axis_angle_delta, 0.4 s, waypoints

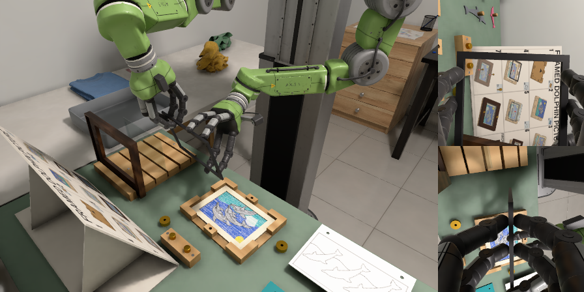R 480 15 243, -33 4 -94, -94 10 33, 3, tips 18 -9 147, 18 10 147, -18 10 147, -18 -10 146. L 461 114 185, 92 27 -29, 31 -5 95, 105, tips 19 62 148, 18 -59 147, -18 -69 147, -18 72 146. Base. Camera 866 528 610, -60 -56 -58, -68 73 0

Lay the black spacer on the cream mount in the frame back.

right position: 0.0 0.0 -0.1; gripper: 1.3; thumb: 0.0 -0.5 0.0; index: 0.0 0.5 0.0; middle: 0.0 0.5 0.0; ring: 0.0 -0.5 0.0
left position: 0.0 0.0 0.0; rotation: -0.98 -0.11 0.14 0.2; gripper: 9.0; thumb: 0.0 -0.8 0.1; index: 0.0 1.8 0.2; middle: 0.0 1.9 0.4; ring: 0.0 -2.2 0.5
